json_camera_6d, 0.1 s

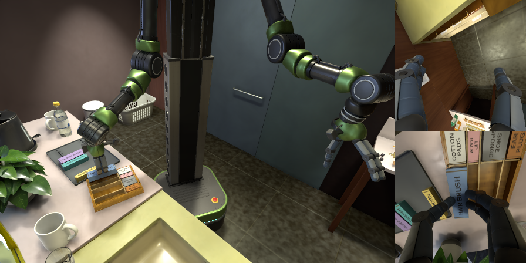R -395 150 880, -6 84 55, 54 49 -68, 18, tips 0 -18 145, 12 17 146, -12 17 147. L 446 109 628, 12 99 11, -33 -6 94, 126, tips 0 75 145, 12 -74 147, -12 -74 147. Base. Camera 711, 6 -84 -54
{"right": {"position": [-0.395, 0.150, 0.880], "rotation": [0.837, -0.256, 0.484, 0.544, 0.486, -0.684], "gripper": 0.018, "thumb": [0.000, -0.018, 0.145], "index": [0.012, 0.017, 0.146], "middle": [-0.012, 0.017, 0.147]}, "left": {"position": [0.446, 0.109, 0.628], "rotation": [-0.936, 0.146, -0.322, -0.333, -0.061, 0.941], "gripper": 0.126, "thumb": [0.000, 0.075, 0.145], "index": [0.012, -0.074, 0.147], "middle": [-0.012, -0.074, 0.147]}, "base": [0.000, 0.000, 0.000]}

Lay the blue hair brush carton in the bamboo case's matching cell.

{"right": {"position": [-0.394, 0.158, 0.884], "rotation": [0.839, -0.257, 0.480, 0.542, 0.481, -0.689], "gripper": 0.003, "thumb": [0.000, -0.009, 0.142], "index": [0.012, 0.010, 0.144], "middle": [-0.012, 0.009, 0.144]}, "left": {"position": [0.446, 0.109, 0.628], "rotation": [-0.936, 0.146, -0.322, -0.333, -0.060, 0.941], "gripper": 0.126, "thumb": [0.000, 0.075, 0.145], "index": [0.012, -0.074, 0.147], "middle": [-0.012, -0.074, 0.147]}, "base": [0.000, 0.000, 0.000]}
